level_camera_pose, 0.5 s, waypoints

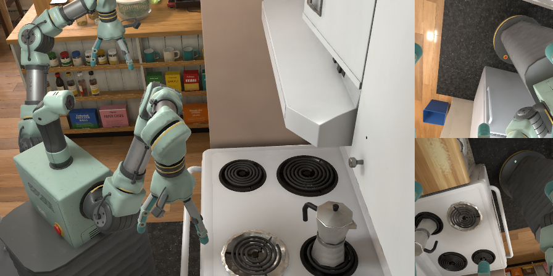R -109 770 701, 0 100 0, -71 0 71, 142, tips 0 -82 147, 71 41 147, -71 41 147. L -364 772 1463, 0 100 0, 71 0 -71, 142, tips 0 82 147, 71 -41 147, -71 -41 147. Camera 2160, -3 62 79, 100 6 0
R473692425500600500429500571142t500500500i500500500m500500500 L409693616500600500571500429142t500500500i500500500m500500500

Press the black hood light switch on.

R473692425500600500429500571044t500586500i455478510m543474510
